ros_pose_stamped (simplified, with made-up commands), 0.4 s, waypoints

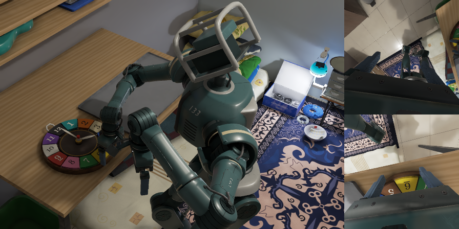R 372 -156 55, 0 0 -100, 70 72 0, 92. L 329 259 387, 0 0 -100, 0 -100 0, 110. Base. Camera 495 1154 1412, -20 -73 -65, -98 21 6
right_pose: {position: {x: 0.3722, y: -0.1559, z: 0.0555}, orientation: {x: 0.377, y: 0.926, z: 0.001, w: 0.002}}
right_gripper: {position: 0.0922}
left_pose: {position: {x: 0.3291, y: 0.2593, z: 0.3873}, orientation: {x: 1.000, y: 0.000, z: 0.000, w: 0.000}}
left_gripper: {position: 0.1100}
base: {forward: 0.0000, left: 0.0000, turn_left: 0.000}

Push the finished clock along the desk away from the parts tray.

right_pose: {position: {x: 0.3800, y: -0.1633, z: 0.0197}, orientation: {x: 0.378, y: 0.926, z: 0.002, w: 0.001}}
left_pose: {position: {x: 0.3296, y: 0.2584, z: 0.3863}, orientation: {x: 1.000, y: 0.000, z: 0.000, w: 0.000}}
base: {forward: 0.0005, left: 0.0002, turn_left: -0.001}
